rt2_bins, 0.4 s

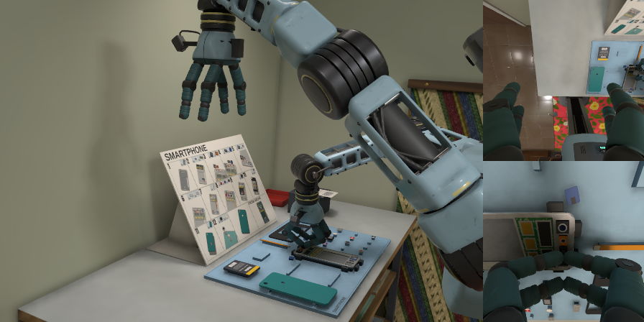R 485 -280 21, 0 -18 -98, 100 0 0, 0, tips 19 -8 109, 19 8 109, -19 6 109, -19 -7 108. L 522 152 410, 0 0 -100, 0 -100 0, 112, tips 19 66 131, 19 -66 131, -19 -66 131, -19 66 131. Base. Camera 80 869 497, 46 -86 -21, -88 -48 5

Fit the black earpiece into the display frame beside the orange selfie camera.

0 128 128 128 128 128 128 239 128 123 129 128 132 129 128 132 129 128 124 129 128 128 128 128 128 128 0 128 128 128 128 128 128 128 128 128 128 128 128 128 128 128
